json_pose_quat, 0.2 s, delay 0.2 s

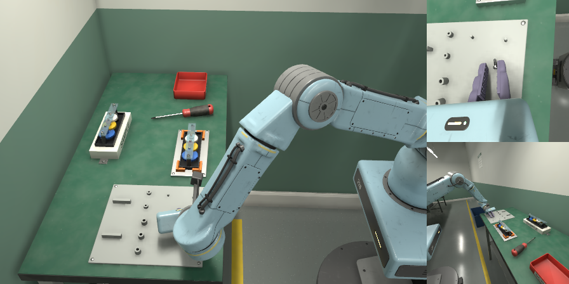R 638 100 14, 20 -77 -60, -97 -24 -1, 18. Base. Camera 555 698 741, 3 -76 -65, -100 -4 0
{"arm": {"position": [0.638, 0.100, 0.014], "rotation": [0.273, 0.704, -0.552, 0.354], "gripper": 0.018}, "base": [0.000, 0.000, 0.000]}

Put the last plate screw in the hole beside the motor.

{"arm": {"gripper": 0.000}}
